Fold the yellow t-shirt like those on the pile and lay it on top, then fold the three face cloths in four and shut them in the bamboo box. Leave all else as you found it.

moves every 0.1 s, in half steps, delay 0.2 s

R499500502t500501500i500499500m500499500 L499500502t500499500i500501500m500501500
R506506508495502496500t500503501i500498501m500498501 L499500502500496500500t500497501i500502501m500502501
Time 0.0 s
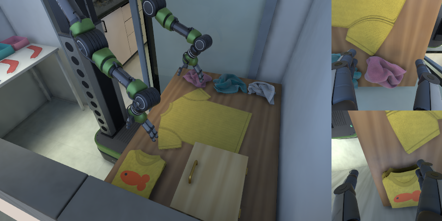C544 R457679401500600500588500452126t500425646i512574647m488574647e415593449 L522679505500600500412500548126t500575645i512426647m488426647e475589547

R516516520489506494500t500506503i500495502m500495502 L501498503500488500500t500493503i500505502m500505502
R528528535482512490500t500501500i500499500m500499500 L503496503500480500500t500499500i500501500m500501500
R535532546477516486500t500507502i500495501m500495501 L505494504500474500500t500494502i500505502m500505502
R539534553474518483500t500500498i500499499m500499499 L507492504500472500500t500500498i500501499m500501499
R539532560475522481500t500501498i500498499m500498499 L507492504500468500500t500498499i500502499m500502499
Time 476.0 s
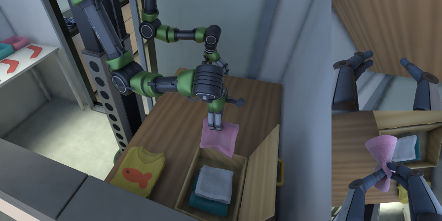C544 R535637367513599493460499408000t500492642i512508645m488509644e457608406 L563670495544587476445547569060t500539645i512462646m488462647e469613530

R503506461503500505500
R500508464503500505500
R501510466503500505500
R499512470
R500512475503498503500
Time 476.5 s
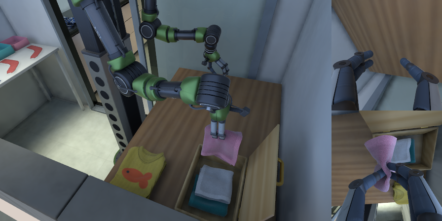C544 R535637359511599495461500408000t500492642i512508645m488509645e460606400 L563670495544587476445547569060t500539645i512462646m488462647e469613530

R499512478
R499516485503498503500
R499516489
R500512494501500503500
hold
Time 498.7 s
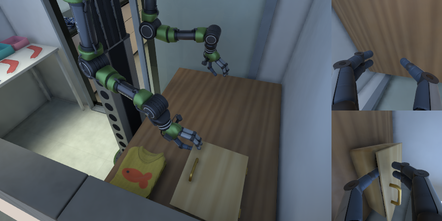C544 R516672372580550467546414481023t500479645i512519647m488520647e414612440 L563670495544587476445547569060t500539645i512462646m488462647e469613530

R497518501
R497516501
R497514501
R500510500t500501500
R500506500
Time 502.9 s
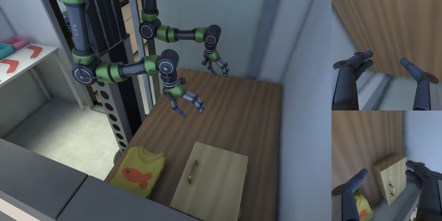C544 R516652405558575470567434465087t500447646i512552647m488552647e411612430 L563670495544586476445547569060t500539645i512462646m488462647e469613530

R516494539501502503500m500502499
hold
hold
hold
hold
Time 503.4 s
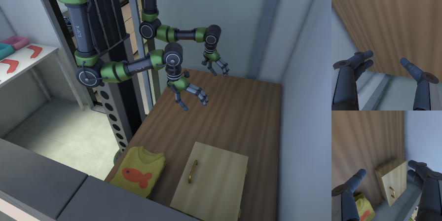C544 R519650411557576469567435464094t500444646i512555647m488555646e414613427 L563670495544587476445547569060t500539645i512462646m488462647e469613530

hold
hold
hold
hold
hold
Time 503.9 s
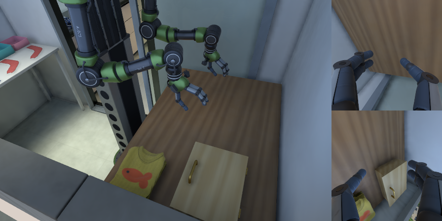C544 R519650412557576469567436464094t500444646i512555647m488555646e414613427 L563670495544587476445547569060t500539645i512462646m488462647e469613530

hold
hold
hold
hold
hold
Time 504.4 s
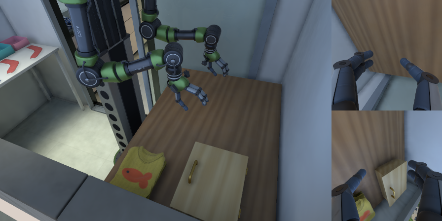C544 R519650411557576469567436464094t500444646i512555647m488555646e414613427 L563670495544586476445547569060t500539645i512462646m488462647e469613530

done
